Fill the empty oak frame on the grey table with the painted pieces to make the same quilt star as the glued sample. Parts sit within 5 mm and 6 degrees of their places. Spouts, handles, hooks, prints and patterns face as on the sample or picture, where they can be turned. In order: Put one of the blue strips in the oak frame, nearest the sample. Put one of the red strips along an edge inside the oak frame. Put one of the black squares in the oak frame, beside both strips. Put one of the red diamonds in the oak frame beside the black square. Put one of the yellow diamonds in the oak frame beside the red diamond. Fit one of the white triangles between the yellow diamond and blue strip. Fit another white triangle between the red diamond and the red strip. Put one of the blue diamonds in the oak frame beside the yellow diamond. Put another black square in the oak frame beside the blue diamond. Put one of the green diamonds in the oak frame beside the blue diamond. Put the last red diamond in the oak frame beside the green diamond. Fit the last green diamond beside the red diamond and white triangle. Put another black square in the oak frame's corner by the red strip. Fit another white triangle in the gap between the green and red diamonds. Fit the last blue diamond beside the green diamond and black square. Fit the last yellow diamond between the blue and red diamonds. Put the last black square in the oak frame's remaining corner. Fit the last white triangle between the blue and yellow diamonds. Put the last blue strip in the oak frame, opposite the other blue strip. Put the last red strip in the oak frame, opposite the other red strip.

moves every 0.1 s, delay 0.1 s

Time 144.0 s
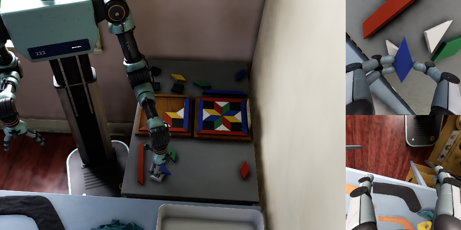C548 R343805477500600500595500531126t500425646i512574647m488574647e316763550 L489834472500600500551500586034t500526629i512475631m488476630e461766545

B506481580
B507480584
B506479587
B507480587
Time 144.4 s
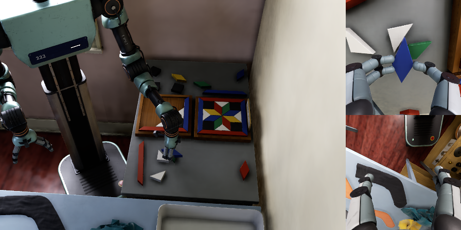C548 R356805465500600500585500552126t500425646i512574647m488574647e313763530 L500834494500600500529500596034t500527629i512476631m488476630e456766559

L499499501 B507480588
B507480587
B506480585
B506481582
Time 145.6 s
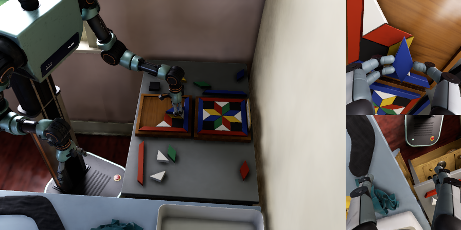C548 R398805452500600500542500591126t500425646i512574647m488574647e326763482 L502834556500600500471500596034t500527629i512476631m488476630e428766586

B501495519
hold
hold
hold
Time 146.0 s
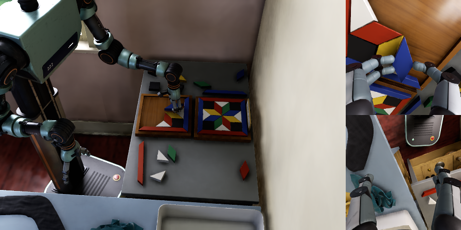C548 R400805452500600500539500592126t500425646i512574647m488574647e328763480 L500834559500600500468500595034t500527629i512476631m488476630e426766587

hold
hold
hold
hold
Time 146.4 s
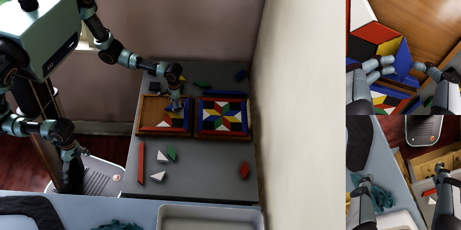C548 R400805452500600500539500592126t500425646i512574647m488574647e328763480 L500834559500600500468500595034t500527629i512476631m488476630e426766587

hold
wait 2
L499499501500499500500
L500500503500498500500
L500502504500498500500
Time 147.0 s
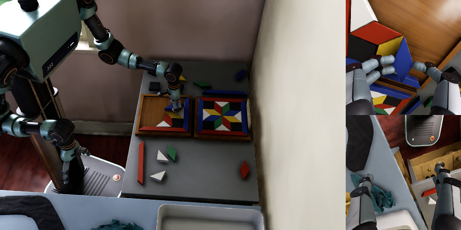C548 R400805452500600500539500592126t500425646i512574647m488574647e328763480 L500834559500600500467500595034t500527629i512476631m488476630e426766587

L500504503
L499505501
L499505500
L499505500
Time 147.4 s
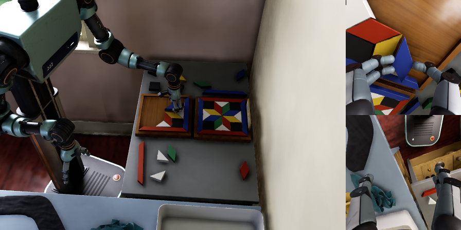C548 R400805452500600500539500592126t500425646i512574647m488574647e328763480 L501836560500600500466500594034t500527629i512476631m488476630e427766587

L499505500
L499504500
L500502498
L501500495
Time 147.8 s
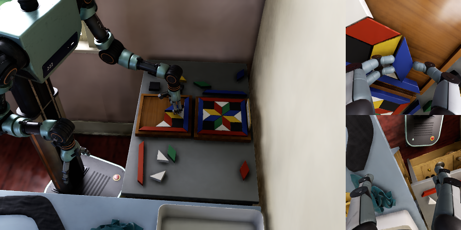C548 R400805452500600500539500592126t500425646i512574647m488574647e328763480 L501839560500600500466500594034t500527629i512476631m488476630e427765586

L501499494
L501499495t500496499i500506497
hold
hold
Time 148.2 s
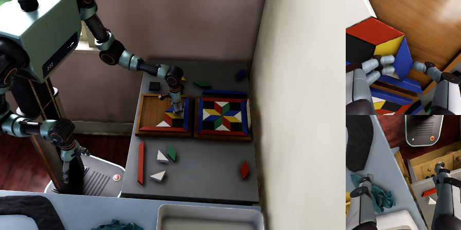C548 R400805452500600500539500592126t500425646i512574647m488574647e328763480 L501839558500600500466500594034t500527630i512476630m488476630e428765585

Li500505498
L499499500t500498500i500502499m500502500
L499500500t500500499i500499500m500499500
Lt500502500i500498500m500498500
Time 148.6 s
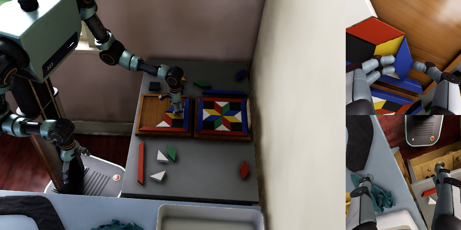C548 R400805452500600500539500592126t500425646i512574647m488574647e328763480 L501839558500600500466500594034t500527630i512476630m488476630e428765585

Lt500503499i500497500m500497500
L499498500t500504500i500496500m500496500
L499497500t500506502i500491504m500491504
L499494501t500508508i500491508m500490508
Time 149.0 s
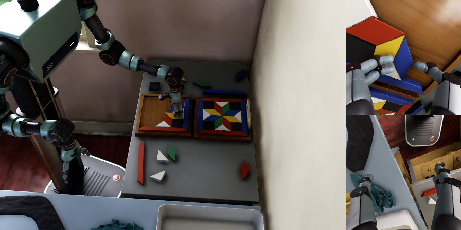C548 R400805452500600500539500592126t500425646i512574647m488574647e328763480 L501839558500600500466500594041t500531630i512472630m488473630e428765585

L499490502t500508509
L497488505500501500500i500493507m500492507
L495489511500503500500m500496504
L491492523500507500500t500502501m500498502
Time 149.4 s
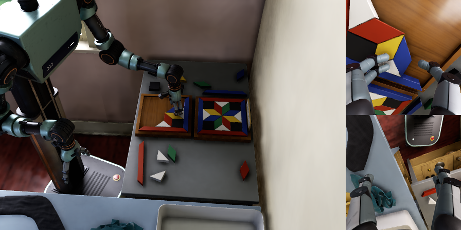C548 R400805452500600500539500592126t500425646i512574647m488574647e328763480 L501835559500600500467500594060t500540639i512462639m488462639e426766587

L487495535500511500500t500501500
L482497547500515500500t500500499
L479497554500518500500t500499500
L478497558500519500500
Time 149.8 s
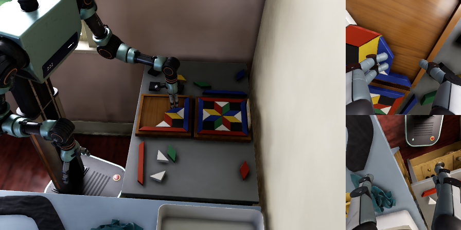C548 R400805452500600500539500592126t500425646i512574647m488574647e328763480 L495833575500600500484500599063t500540639i512460641m488461640e420764605

L479498557500518500500
L479499556500518500500
L479499556500518500500
L479499557500519500500
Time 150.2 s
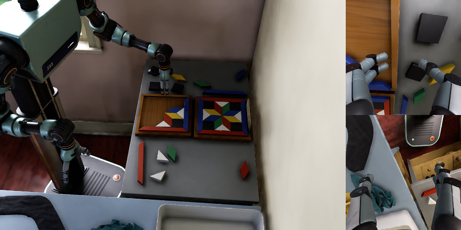C548 R400805452500600500539500592126t500425646i512574647m488574647e328763480 L487833598500600500510500599062t500540640i512460641m488461640e415753629

L478500558500519500500
L478501558500519500500
L479502554500517500500
L481503549500516500500
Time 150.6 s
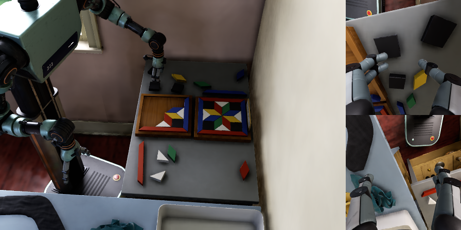C548 R400805452500600500539500592126t500425646i512574647m488574647e328763480 L478834625500600500539500592062t500540640i512460641m488461640e413734647

L484503540500513500500
L489506529500510500500
L492507518500506500500
L495506509
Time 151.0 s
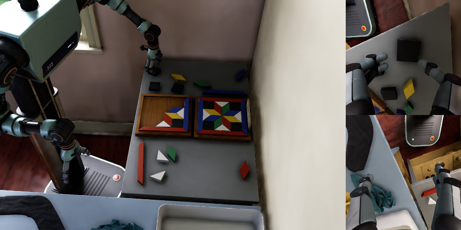C548 R400805452500600500539500592126t500425646i512574647m488574647e328763480 L473836637500600499552500586062t500540640i512460641m488461640e413726652

L498501503501501500500
hold
hold
hold
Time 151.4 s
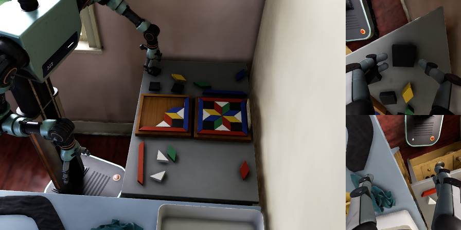C548 R400805452500600500539500592126t500425646i512574647m488574647e328763480 L473837639500600500553500585062t500540640i512460641m488461640e413727652

hold
L499499499
L499499498
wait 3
L500503500
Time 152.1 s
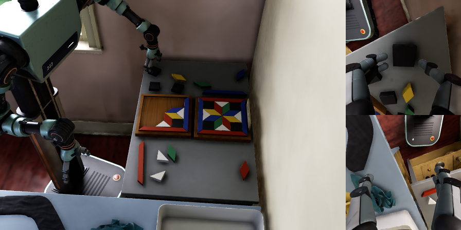C548 R400805452500600500539500592126t500425646i512574647m488574647e328763480 L473837638500600500553500585062t500540640i512460641m488461640e413727652

L501509500500499500500
L500515500
L500518499
L499514499500500500500
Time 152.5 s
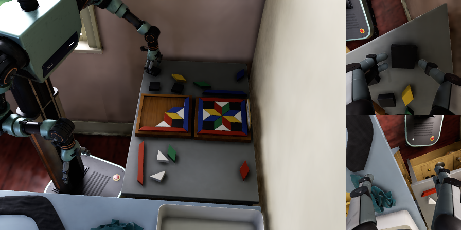C548 R400805452500600500539500592126t500425646i512574647m488574647e328763480 L473841639500600500552500585062t500540640i512460641m488461640e411734648

L499507499
L499501500
hold
hold
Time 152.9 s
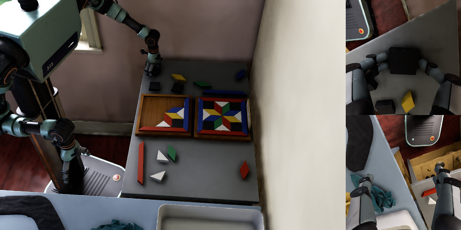C548 R400805452500600500539500592126t500425646i512574647m488574647e328763480 L473844639500600500552500585062t500540640i512460641m488461640e411736646

Lt500496494i500505493m500505493
Lt500496493
Li500505493m500505493
Li500504495m500504495
Lt500502504i500501500m500501500
Lt500499505i500501501m500501501
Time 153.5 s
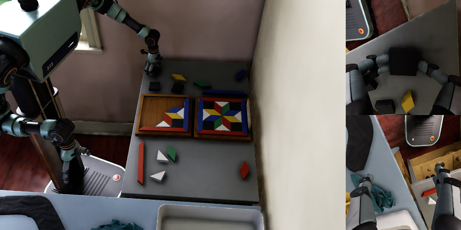C548 R400805452500600500539500592126t500425646i512574647m488574647e328763480 L473844639500600500552500585053t500537633i512467632m488467632e411736646

Lt500495504i500502502m500502502
Lt500493501i500504500m500504500
L500492500m500505499
L500481500t500494496i500506496m500506496
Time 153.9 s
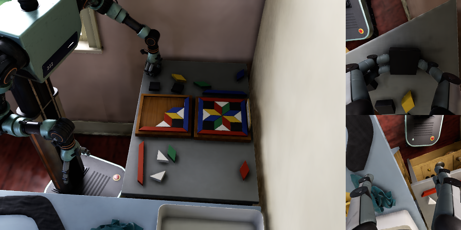C548 R400805452500600500539500592126t500425646i512574647m488574647e328763480 L473844639500600500552500585052t500536638i512467634m488467634e411736647

L500475497
L502476492500499500500
L507481483500497500500i500504498
L513487471500494500500t500493498i500503499m500503499
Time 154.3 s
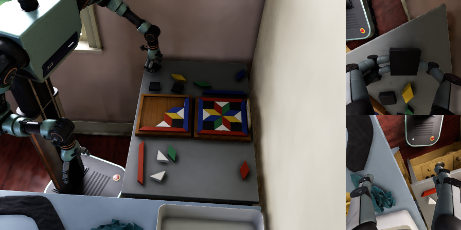C548 R400805452500600500539500592126t500425646i512574647m488574647e328763480 L474835637500600500551500586051t500537636i512468632m488468631e414727652

L520486458500491500500
L525480449500490500500
L527473444500489500500
L527471443500488500500
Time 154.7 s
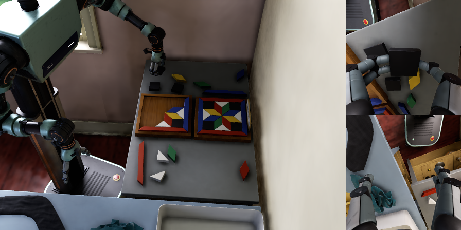C548 R400805452500600500539500592126t500425646i512574647m488574647e328763480 L482829620500600500541500591051t500537636i512468632m488468631e416737645

L528470441500488500500
L528471442500488500500
L528471441500488500500
L527471442500488500500
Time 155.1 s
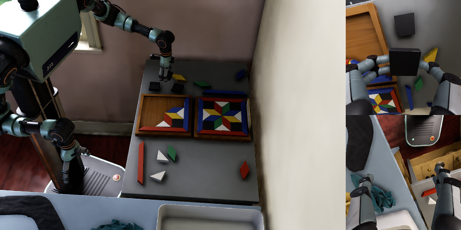C548 R400805452500600500539500592126t500425646i512574647m488574647e328763480 L494817596500600500524500597051t500537636i512468632m488468631e423753626

L525472446500489500500
L522475452500491500500
L516481464500493500500
L510487476500495500500
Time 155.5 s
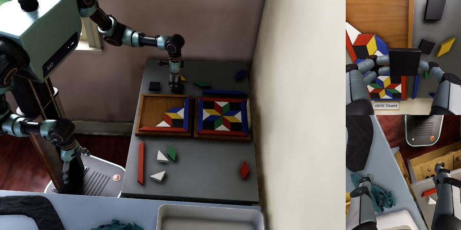C548 R401805452500600500539500592126t500425646i512574647m488574647e328763480 L504807575500600500510500599051t500537636i512468632m488468631e433760605

L505493488
L502496495
hold
hold
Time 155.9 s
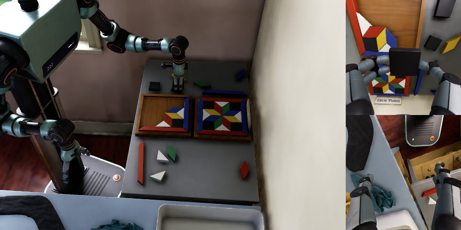C548 R400805452500600500539500592126t500425646i512574647m488574647e328763480 L507804570500600500507500600051t500537636i512468632m488468631e435760600

hold
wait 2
L498500501
hold
hold
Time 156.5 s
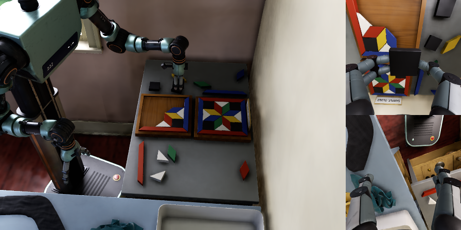C548 R400805452500600500539500592126t500425646i512574647m488574647e328763480 L506805570500600500507500600051t500537636i512468632m488468631e434760601

hold
R499501500 L499500500
R499506500e500507500 L499505500e500507500
R499514500e500515500 L499513500500499500500e500515500
R498521500e500521500 L499521500e500521500
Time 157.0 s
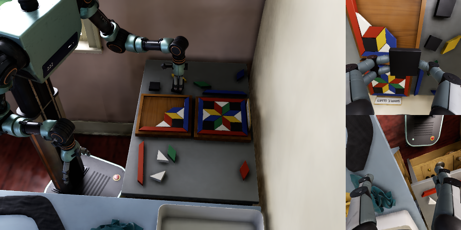C548 R400807452500600500539500592126t500425646i512574647m488574647e328766480 L506807570500600500507500600051t500537636i512468632m488468631e434763601

R499526500e499522501 L499526500e499523499
R499527500e500522501 L499526500e499523499
R499523500e500522500 L499522500e499522500
R499520500e500522500 L499519500e500521500
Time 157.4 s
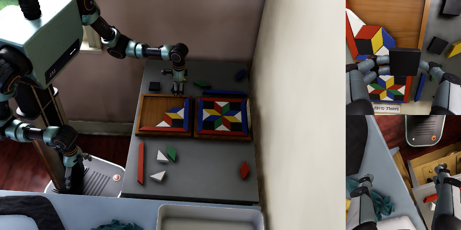C548 R400819452500600500539500592126t500425646i512574647m488574647e328775480 L506818570500600500506500600051t500537636i512468632m488468631e434772600

R499521500e500522500 L499520500e500522500
R499521500e501523500 L499520500e500522500
R499520500e501522500 L499519500e500522500
R499521500e500522500 L499520500e500522500
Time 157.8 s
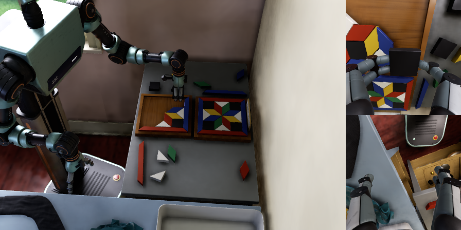C548 R400826452500600500539500592126t500425646i512574647m488574647e328784480 L506826570500600500506500600051t500537636i512468632m488468631e434781601

R499522500e500523500 L499522500e500523500
R499518500e501523499 L499518500e501522500
R499511500e502519498 L499511500e502518501
R499504500
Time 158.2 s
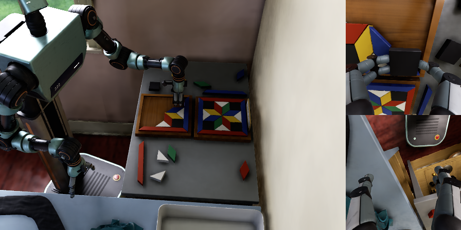C548 R400834452500600500539500592126t500425646i512574647m488574647e328793480 L506834570500600500506500600051t500537636i512468632m488468631e434790601

hold
hold
hold
hold
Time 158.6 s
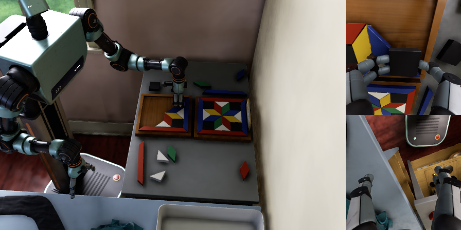C548 R400835452500600500539500592126t500425646i512574647m488574647e328793480 L506835570500600500506500600051t500537636i512468632m488468631e434790601

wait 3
L499500499500501500500
L499501499
L500503499498501500500
L499504500495501500500
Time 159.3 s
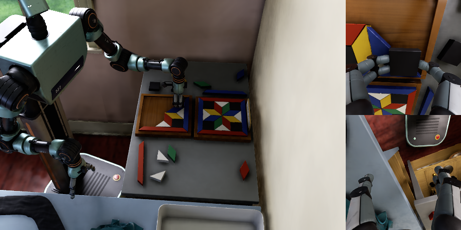C548 R400835452500600500539500592126t500425646i512574647m488574647e328793480 L506835570500600500507500600051t500537636i512468632m488468631e434790601

L499505502493500500500
L499504502492500500500
L499505502492500500500
L499505502492500500500
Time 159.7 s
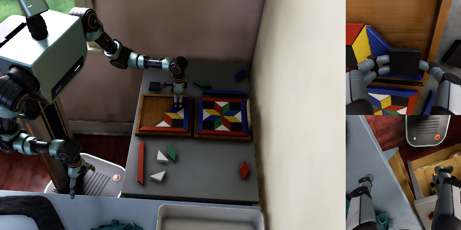C548 R400835452500600500539500592126t500425646i512574647m488574647e328793480 L506837570499599490508510599051t500537636i512468632m488468631e434789607

L500505501493500501500
L501503499495500501500t500493498i500503501m500504500
L501501497498500500500
L501501498
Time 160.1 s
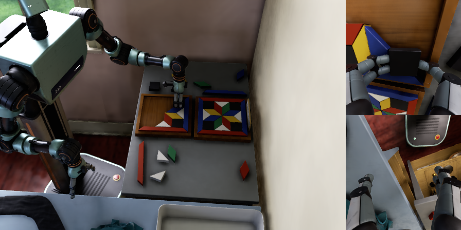C548 R400835452500600500539500592126t500425646i512574647m488574647e328793480 L507840570498598482507518598052t500536636i512467632m488467632e434788609

L501501498
L500500499
hold
hold
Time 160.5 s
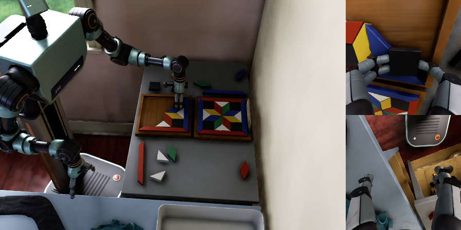C548 R400835452500600500539500592126t500425646i512574647m488574647e328793480 L507840570498598482507519598051t500536635i512468632m488467632e434788609

Lt500496499i500502500m500503500
Lt500499500i500501500m500501500
L499498500t500501502i500499502m500499502
Lt500502504i500497504m500497504
L499497499t500503505i500497506m500496506
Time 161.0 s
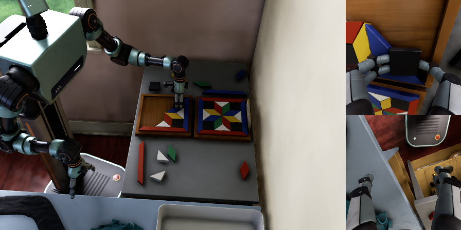C548 R400835452500600500539500592126t500425646i512574647m488574647e328793480 L507839570499598482507518598054t500538637i512467633m488467633e434788609

L499496499t500502503i500496505
L499494499i500495505m500497504
L499492500502500500500i500496503m500498502
L499487500507500499500
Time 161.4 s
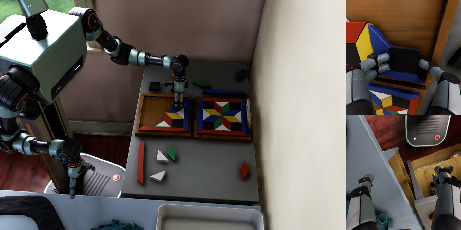C548 R400835452500600500539500592126t500425646i512574647m488574647e328793480 L507838570498598482507518598060t500540641i512463639m488463639e435788609

L500484500511500499500t500500499i500499500
L506489508509502499500t500499498i500500499
L515496519506503499500
L525499532504505499500
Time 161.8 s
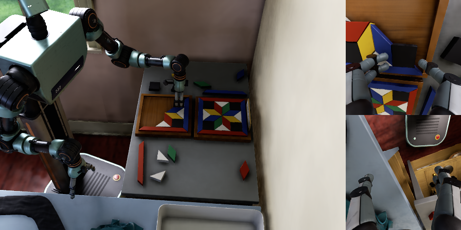C548 R400835452500600500539500592126t500425646i512574647m488574647e328793480 L509833572500600493509507599061t500540639i512462639m488462639e438787606

L531499539504507499500t500500499
L534498544504508499500
L535498544504508500500
L534499543502507500500
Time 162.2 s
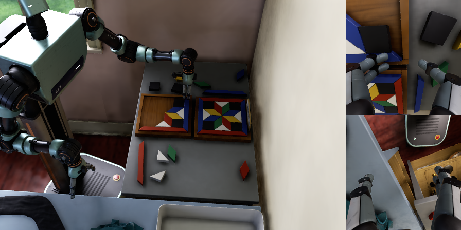C548 R400835452500600500539500592126t500425646i512574647m488574647e328793480 L522833588500600499519501598060t500539638i512462639m488462639e447780609

L534500543501507499500
L529503539500507499500
L524505532500506499500
L517507522501504499500
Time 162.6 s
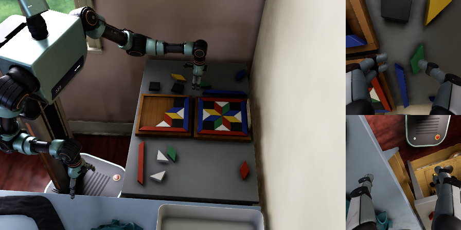C548 R400835452500600500539500592126t500425646i512574647m488574647e328793480 L535835604500600499528501596060t500539638i512462639m488462639e457772609

L511507514501503499500
L504504506
hold
hold
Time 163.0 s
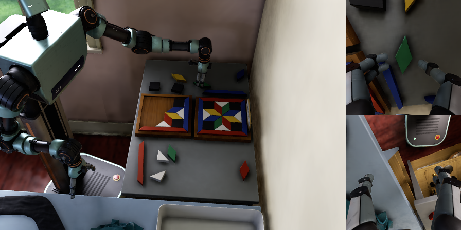C548 R400835452500600500539500592126t500425646i512574647m488574647e328793480 L540837610500600500532500595060t500539638i512462639m488462639e461769607

L499499500
hold
hold
hold
hold
